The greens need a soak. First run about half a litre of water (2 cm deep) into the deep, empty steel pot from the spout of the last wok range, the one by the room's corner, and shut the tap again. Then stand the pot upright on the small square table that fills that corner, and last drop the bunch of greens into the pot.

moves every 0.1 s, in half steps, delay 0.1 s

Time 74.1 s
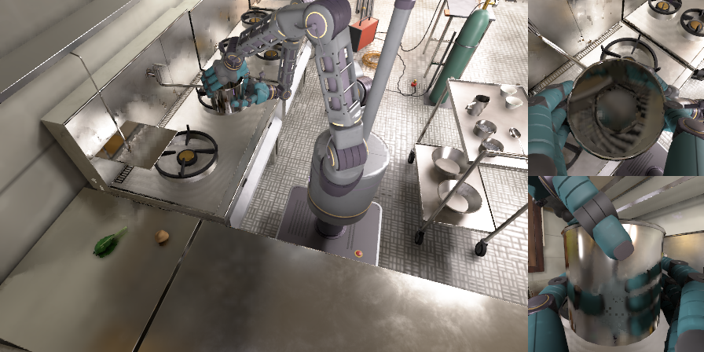C551 R448741587413470460458500591177t500393732i537600735m500598735r463594735e545657630 L445722583472579555589500546174t500603733i537403735m500401735r463401735e545598472

hold
hold
Rt500531504i500479503r500489501
hold
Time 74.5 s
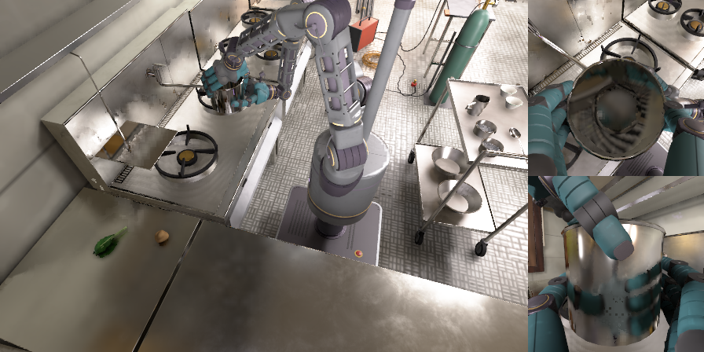C551 R448741587413470460458500591177t500393732i537600735m500598735r463594735e545657630 L445722583472579555589500546174t500603733i537403735m500401735r463401735e545598472

L503494498
hold
hold
R500498497t500515503i500490502m500492501r500495501
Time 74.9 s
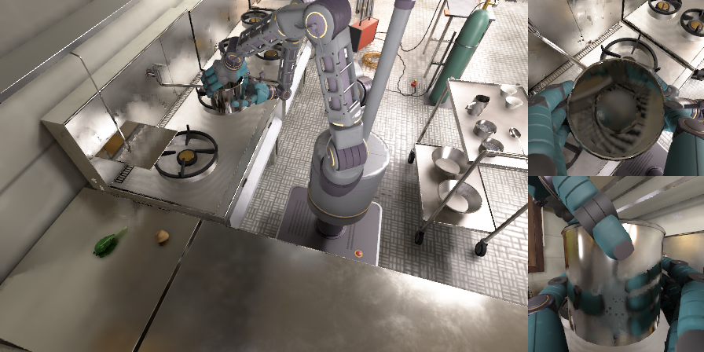C551 R448741587413470460458500591177t500392732i537599735m500598735r463594735e545657630 L445721583472579555589500546174t500603733i537403735m500401735r463401735e545598472

Rt500499500i500500501m500500501r500500501
Ri500501500m500501500r500501500
Rt500499500i500502500m500502500r500501500
R502494496t500499500i500502500m500502500r500502500
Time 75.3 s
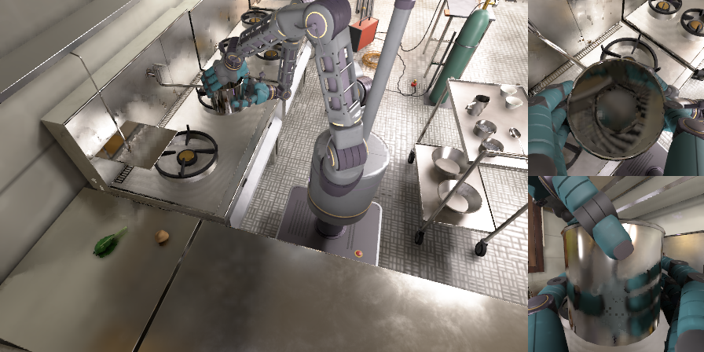C551 R448741587413470460458500591181t500390732i537601735m500599735r463595735e544657631 L445722583472579555589500546174t500603733i537403735m500401735r463401735e545598472

Rt500498500i500503500m500502500r500503500
Rt500495500i500508500m500508500r500512500 Li500516501
Rt500493500i500510500m500511500r500513500
Rt500496500i500507500r500512499
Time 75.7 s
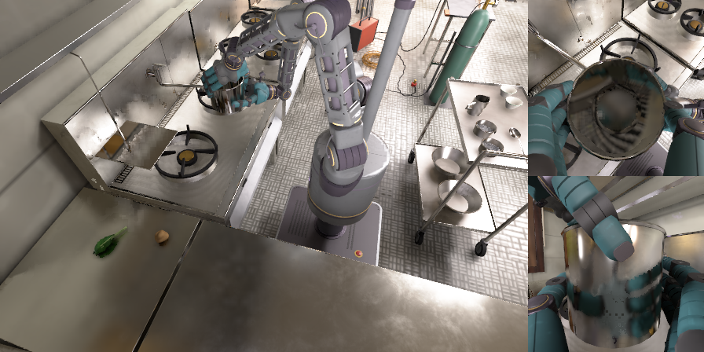C551 R448741587413470460458500591188t500387731i537606735m500603735r463601735e545657630 L445722583472579555589500545174t500603733i537403735m500401735r463401735e545598472

hold
Rt500501501m500501500
Rr500501500
Rt500501500
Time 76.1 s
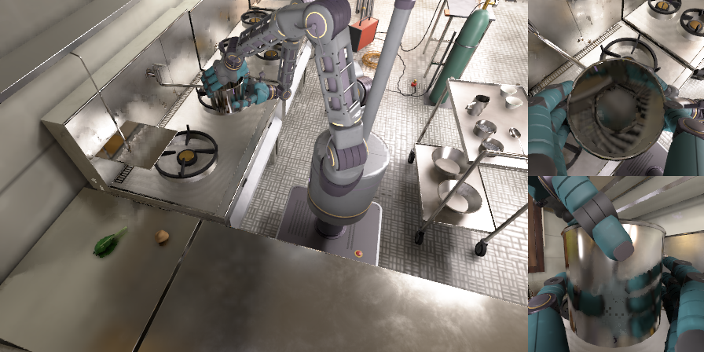C551 R448741587413470460458500591201t500384732i537613734m500612735r463612734e545657630 L445722583472579555589500545174t500603733i537403735m500401735r463401735e545598472

hold
R508496501
R519496506
R532496513
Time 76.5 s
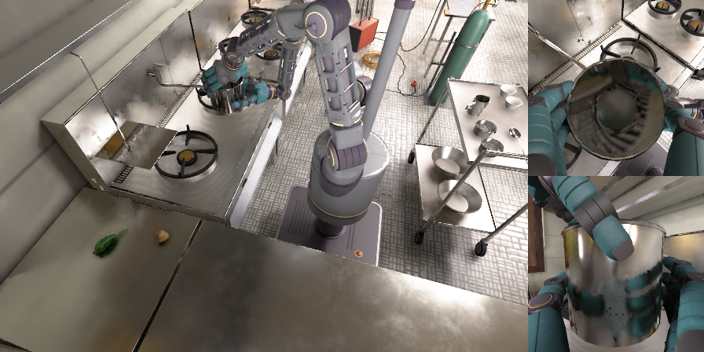C551 R449741588413470460458500591200t500385732i537613734m500612735r463613734e545657631 L445722583472579555589500545174t500603733i537403735m500401735r463401735e545598472

R542496516
R556498521
R570498527
R581496535e546502528
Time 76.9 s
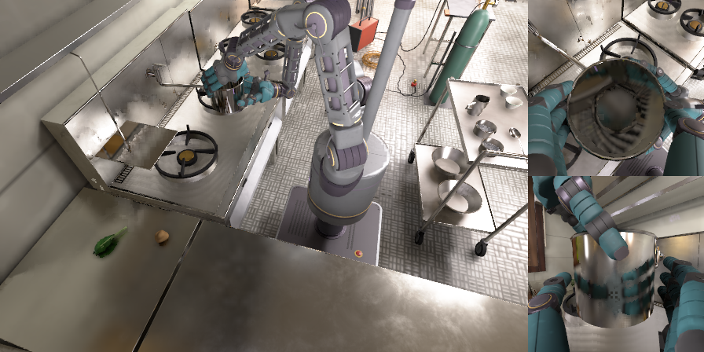C551 R458741592413471460459500591200t500385732i537613734m500612735r463613734e551656634 L445722583472579555589500545174t500603733i537403735m500401735r463401735e544598472

R579494533e562504536
R569496529e554508532
R551498522
R530496510
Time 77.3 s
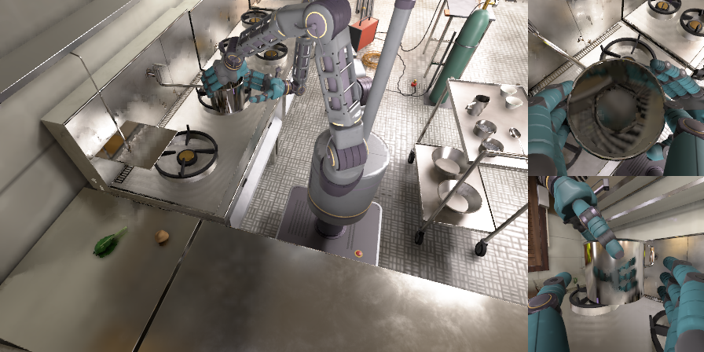C551 R471741598413471461459500591200t500385732i537613734m500612735r463613734e560655638 L445722583472579555589500545174t500603733i537403735m500401735r463401735e544598472

R513496500
hold
hold
hold
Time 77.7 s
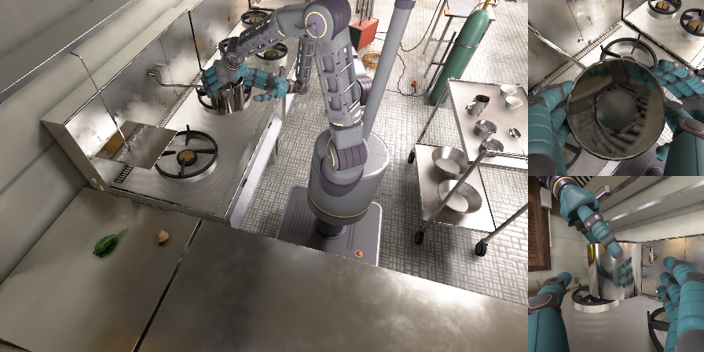C551 R475741600413471460458500591200t500385732i537613734m500612735r463613734e562655639 L445722583472579555589500545174t500603733i537403735m500401735r463401735e544598472

R502474503504500495500t500503500i500497500m500498500r500497500 L502512493
R500452507506500491500t500509500i500491500m500492500r500491500 L500532490
R501430512508500484500t500512500i500488500m500489500r500488500 L499550486
R500426513510500483500t500510500i500488500m500489500r500488500 L498554484
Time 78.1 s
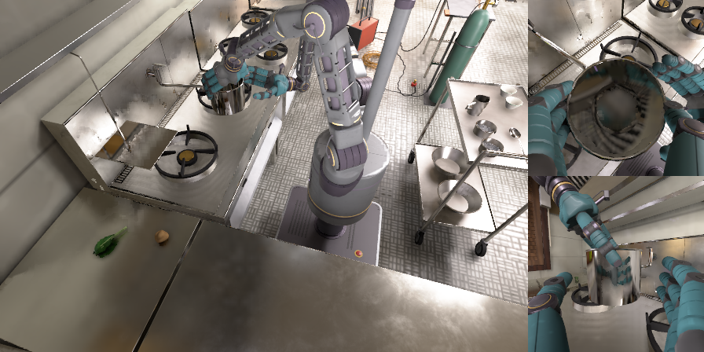C551 R475737601412474460458500591193t500388732i537609735m500609735r463608735e565649637 L445725583472579555589500545174t500603733i537403735m500401735r463401734e543599472

R501420514511500482500t500507500i500489500m500490500r500488500 L500558483
R501422514510500483500t500505500i500489500m500490500r500488500 L500560483
R499422516510500483500t500506500i500488500m500490500r500488500 L500560483
R499422516510500483500t500507500i500488500m500489500r500488500 L496558485
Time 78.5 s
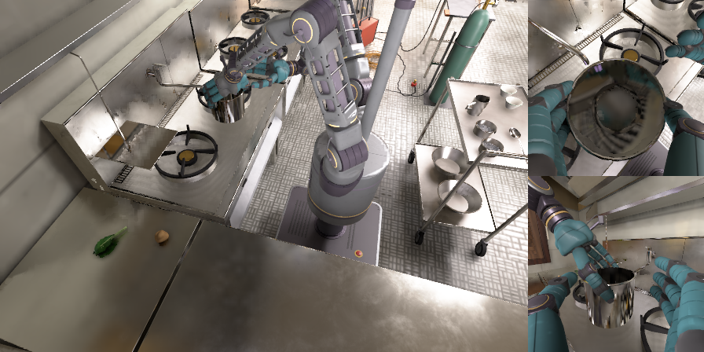C551 R475723604410488458458500591168t500399732i537593735m500595735r463592735e579626622 L444738580472579555589501545174t500603733i537403735m500401735r463401734e534602472

R498422514510500483500t500508500i500488500m500489500r500488500 L487554490
R495422514510502483500t500509500i500488500m500489500r500488500 L476548495
R487424512510502483500t500509500i500488500m500489500r500488500 L466532501e452530513
R478426511510504483500t500510500i500488500m500489500r500488500 L459516505e466526521
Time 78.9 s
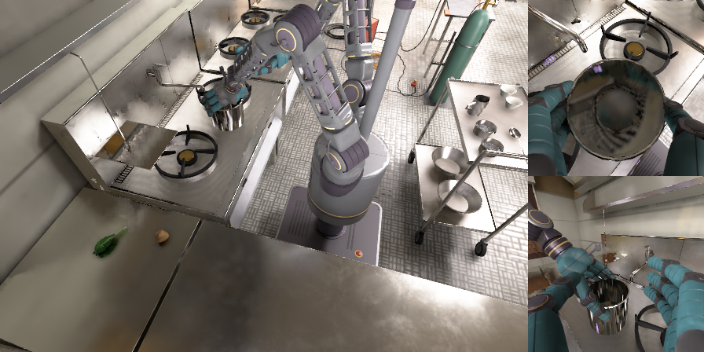C551 R474709608409502458458500591146t500408732i537578735m500581735r463577735e595610606 L441751579472579555589501545174t500603733i537403735m500401735r463401734e522607471

R470430507508504481500t500510500i500488500m500489500r500488500 L457502509e475520526
R460434507510506483500t500511500i500488500m500489500r500488500 L454494512e477518527
R450444503508508484500t500512500i500488500m500489500r500488500 L454492512
R442456499506510485500t500512500i500488500m500488500r500488500 L454494512
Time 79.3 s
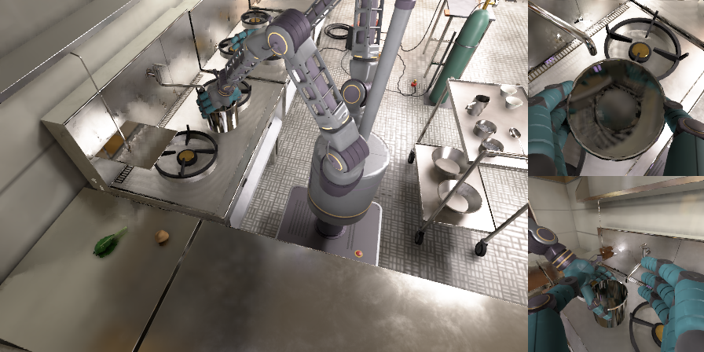C551 R468696610410516460460501592121t500419732i537564735m500568735r463563735e607603593 L432754581473579555589500545174t500603733i537403735m500401735r463401734e517611475

R436468495506510488500t500511500i500488500m500488500r500488500 L454494512
R432476493507510490500t500511500i500488500m500488500r500488500 L456494511
R430486490506512491500t500511500i500488500m500487500r500488500 L458494511
R430492490505512494500t500512500i500488500m500487500r500488500 L467494509
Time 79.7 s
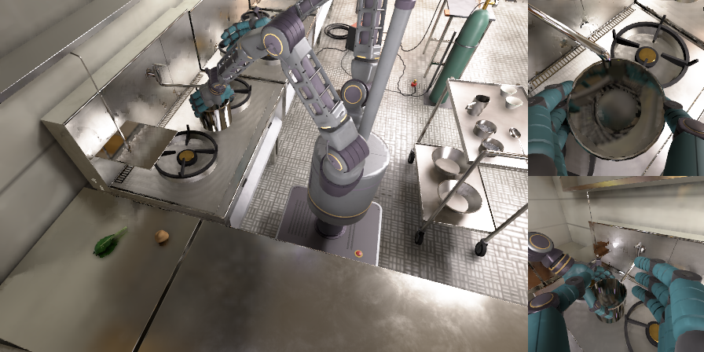C551 R455689611410527466465502594094t500432732i537549735m500554735r463548735e609601589 L422754584473579555589500545174t500603733i537403735m500401735r463401734e513615481

R432496486504512495500t500512500i500495500m500487500r500495500 L481492504
R430498487502510496500t500512500i500495500m500494500r500495500
R431496484501510494500t500513500i500497500m500495500
R430498487502512493500t500513500r500498500
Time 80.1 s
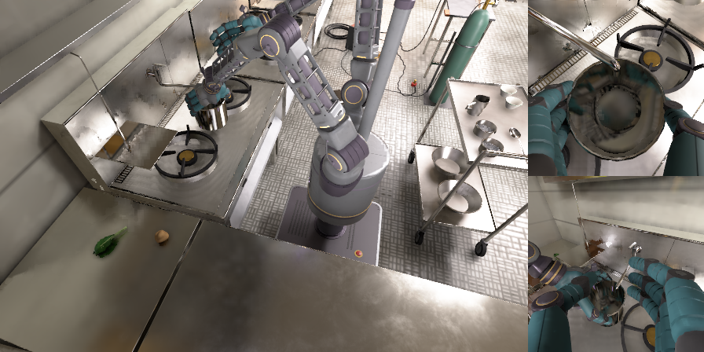C551 R438689609409533473472502596064t500447732i537538735m500539735r463538735e602602591 L418754586472579555589500545174t500603733i537403735m500401735r463401734e511617483

R430498487504512495500t500503500i500499500
R430500487504510495500t500507498i500496499m500495499r500496499
R430500487504510495500t500503500i500499500m500499500r500499500 L500492497
R429500485502510493500t500504499i500499500m500498499r500499500
